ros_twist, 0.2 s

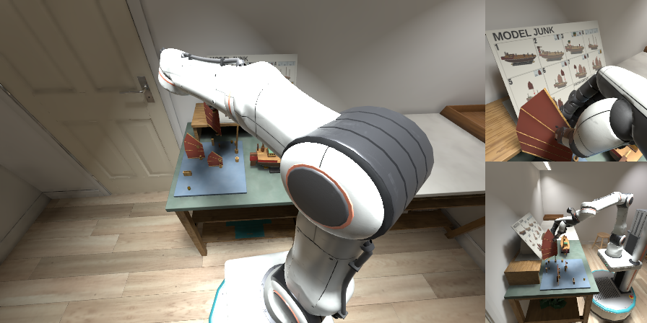R 674 168 290, 48 16 -86, 47 -88 10, 0, tips 21 58 176, 33 75 177, 10 75 177, -14 61 80, -29 55 75. Base. Head -8 47. Camera 20 146 648, 67 -10 -73, -14 -99 0

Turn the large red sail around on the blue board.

twist: {linear: {x: 0.039, y: 0.005, z: 0.012}, angular: {x: 0.02, y: -0.03, z: 0.69}}
gripper: {position: 0.000}
thumb: {thumb_x: 0.000, thumb_y: 0.000, thumb_z: 0.000}
index: {index_x: 0.000, index_y: 0.000, index_z: 0.000}
middle: {middle_x: 0.000, middle_y: 0.000, middle_z: 0.000}
ring: {ring_x: 0.000, ring_y: 0.000, ring_z: 0.000}
little: {little_x: 0.000, little_y: 0.000, little_z: 0.000}
cmd_vel: {linear: {x: 0.000, y: 0.000}, angular: {z: 0.00}}
head: {pan: 0.00, tilt: 0.00}
